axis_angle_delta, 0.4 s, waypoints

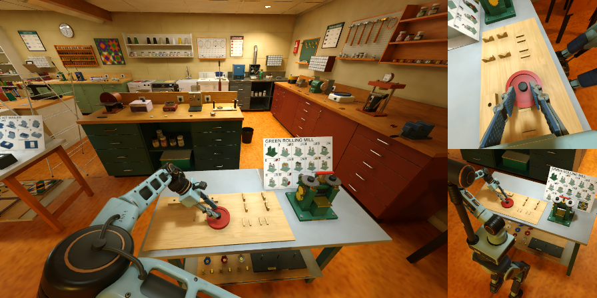R 430 230 77, 10 -57 -82, -98 -17 0, 38. Base. Camera 9 143 678, 84 8 -54, 9 -100 0

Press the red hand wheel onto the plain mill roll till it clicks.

position: -0.1 0.4 -0.2; rotation: 0.99 0.05 0.09 0.2
base: 0.0 0.0 0.0
